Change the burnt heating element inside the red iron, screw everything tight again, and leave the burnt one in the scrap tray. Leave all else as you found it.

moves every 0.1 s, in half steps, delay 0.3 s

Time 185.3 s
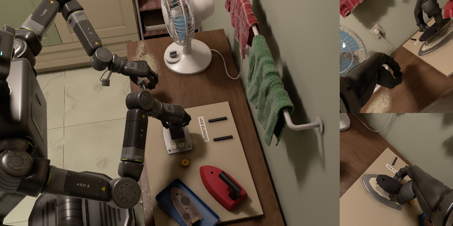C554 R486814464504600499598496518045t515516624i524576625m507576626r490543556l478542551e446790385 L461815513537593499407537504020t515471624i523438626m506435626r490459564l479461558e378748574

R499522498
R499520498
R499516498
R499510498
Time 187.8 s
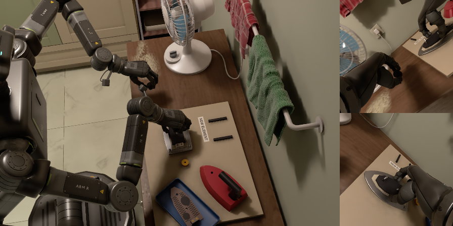C554 R486821464504600499598496520049t515515624i524579625m507579626r490540566l479539559e444793384 L461815513537593499407537504020t515471624i523438626m506435626r490459564l479461558e378748573

R513488445501464502500t500503500i500499500m500499500r500500499
R511492446499464503500t500508498i500496499m500496499r500500498l500500498
R513496445499462503500t499500500i500499500m500499500r500500499l501500500
R513498445501462502500t500504500i500497500m500497500
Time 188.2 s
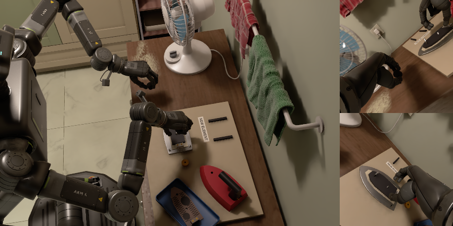C554 R488815456503600500592497539041t515519624i524575625m506575625r490540566l479539559e445788372 L461815513537593499407537504020t515471624i523438626m506435626r490459564l479461558e378748573

R513504442501464502500t500497501i500500501m500500501r500500501l500500501
R512504443501464502500
R512508443499462503500i500501500m500501500
R512512447499464503500
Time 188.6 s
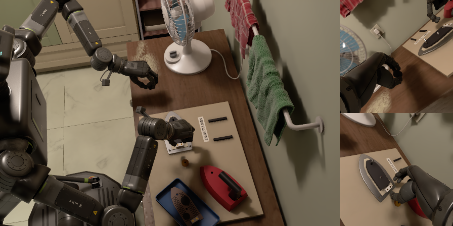C554 R491814446502600500579499562035t515522624i524572625m506573625r490540565l479539559e443786359 L461815513537593499407537504020t515471624i523438626m506435626r490459564l479461558e378748574

R510516456500468500500
R506520467500474500500
R503514480500484500500
hold
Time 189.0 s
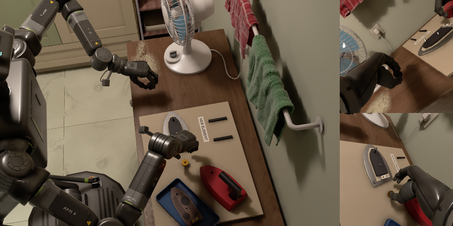C554 R493816435500600500561500579037t515521625i524573625m506573625r490540566l479539559e440783349 L461815513537593499407537504020t515471624i523438626m506435626r490459564l479461558e378748573

hold
hold
R499498498
hold
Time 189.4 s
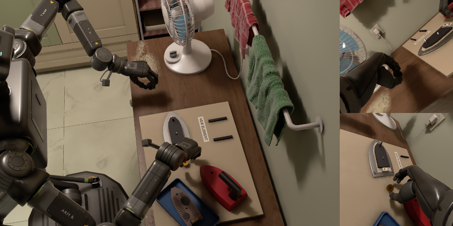C554 R495819431500600500550500586037t515521625i524573625m506573625r490540566l479539559e439783347 L461815513537593499407537504020t515471624i523438626m506435626r490459564l479461558e378748574

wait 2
R497510499
R496520500
R496526500
R498524501t500504500i500497500m500497500
R497522499t500506500i500495500m500495500
R499516498i500495500m500495500
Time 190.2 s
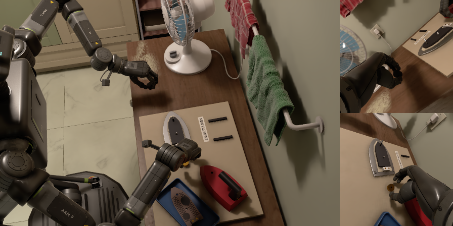C554 R494821431500600500550500586037t515521625i524573625m506573625r490540566l479539559e438784347 L461815513537593499407537504020t515471624i523438626m506435626r490459564l479461558e378748574

R499506498t500505500i500495500m500495500
Rt500501500i500499500m500499500
Rt500505499i500497499m500498499r500500499
Rt501510498i499495499m500495499r500500497l500500498
